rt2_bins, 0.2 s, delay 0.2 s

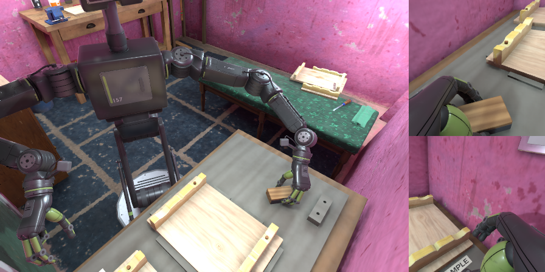R 562 -242 178, 41 30 -86, 84 -50 23, 56, tips 15 11 124, 23 82 125, 7 82 126, -10 40 66, -22 39 60. L 541 449 35, -5 -46 -89, -100 8 2, 45, tips 12 -15 124, 24 -74 125, 7 -75 125, -10 -43 56, -22 -42 51. Base. Camera 910 17 797, -68 24 -69, 32 95 1

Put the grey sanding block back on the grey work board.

0 128 128 128 128 128 128 106 128 128 128 128 128 128 128 128 128 128 128 128 128 128 128 128 128 129 128 128 128 80 128 137 128 128 118 128 128 119 128 128 128 130 128 128 130 128 128 128
